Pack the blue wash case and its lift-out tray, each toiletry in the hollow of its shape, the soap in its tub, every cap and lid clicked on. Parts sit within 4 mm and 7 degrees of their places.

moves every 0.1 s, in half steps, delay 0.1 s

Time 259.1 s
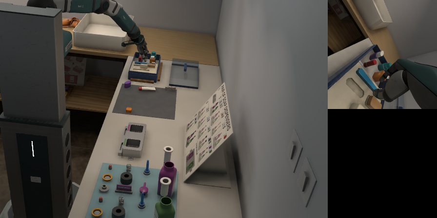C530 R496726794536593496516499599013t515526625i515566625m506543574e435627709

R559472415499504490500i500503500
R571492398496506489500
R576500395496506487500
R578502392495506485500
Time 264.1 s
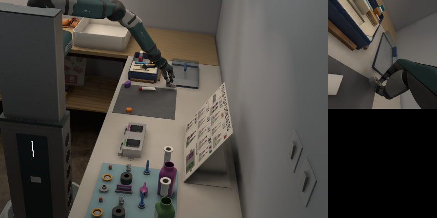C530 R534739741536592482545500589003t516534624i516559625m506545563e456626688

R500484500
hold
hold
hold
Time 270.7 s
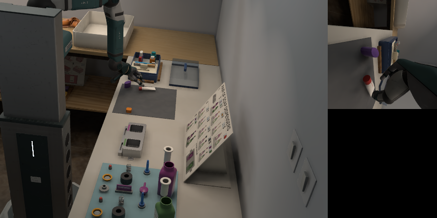C530 R494741734575566498502500600022t515521624i515573625m507543574e449614698

hold
hold
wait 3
R501508502
R499520503t500505500i500495500
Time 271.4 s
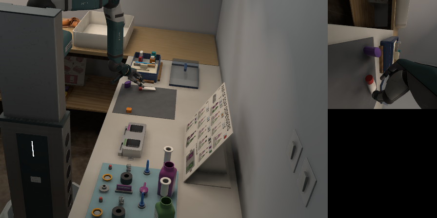C530 R494741733575566498503500600022t515521624i515573625m507543574e449616698

R498528501
R500530500498500501500t500505500i500495500
R500520500t500504500i500495500
R498510501t500504500i500495500
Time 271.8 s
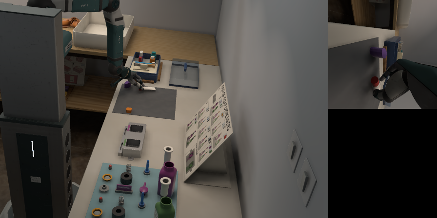C530 R494746734575566498502500600015t515526624i515568625m507543574e449621698

Rt500504500i500495500
Rt500504500i500494500
R500500500t500502499i500497499
Rt501506499i501493498m500500498
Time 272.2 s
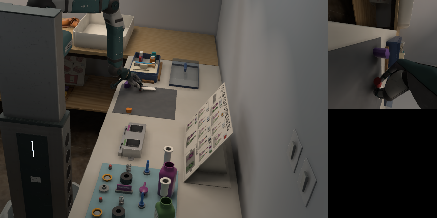C530 R494748734575567498502500600010t515529625i515564626m507543574e449622698

Rt501509498i502491497m500500497
hold
Rt500510497i501490497m500500497
Rm500500497
R500500500501502502500m500500497
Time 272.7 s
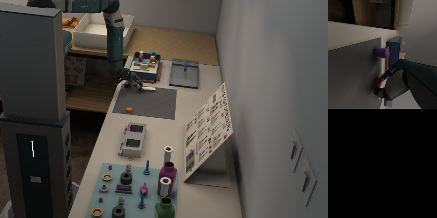C530 R494748734575567498502500600009t515530624i516563625m507544571e449622698

R500500500500504508500t501509498m500500497
R503500501501508516500
R504498501504520532500m500500497
R509496501506532546500
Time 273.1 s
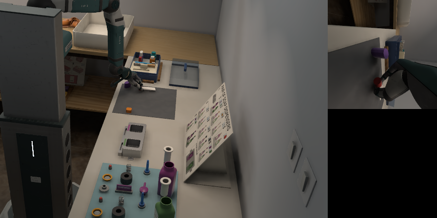C530 R494748734570571496506500600009t515530624i515563625m507544567e449621698

R511496501510540551500m500500497
R509496501513544548500
R507496502512542540500
R504498501511534530500m500501498
